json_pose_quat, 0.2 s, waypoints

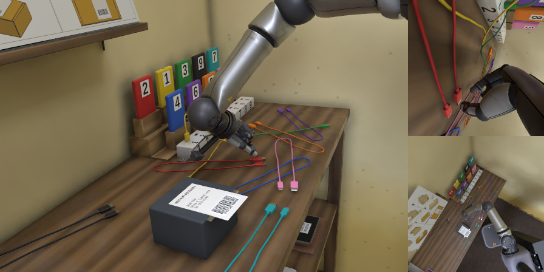R 196 -506 29, -66 22 -72, -32 -95 0, 10, tips 13 23 104, 13 56 105, 5 36 62, -8 34 55. Base. Camera 561 257 419, -28 -88 -38, -94 33 -8
{"arm": {"position": [0.196, -0.506, 0.029], "rotation": [0.060, -0.916, 0.149, 0.368], "gripper": 0.010, "thumb": [0.013, 0.023, 0.104], "index": [0.013, 0.056, 0.105], "middle": [0.005, 0.036, 0.062], "ring": [-0.008, 0.034, 0.055]}, "base": [0.000, 0.000, 0.000]}

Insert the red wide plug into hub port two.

{"arm": {"position": [0.197, -0.505, 0.023], "rotation": [0.062, -0.915, 0.153, 0.368], "thumb": [0.014, 0.023, 0.104], "index": [0.013, 0.055, 0.105], "middle": [0.005, 0.036, 0.063]}}
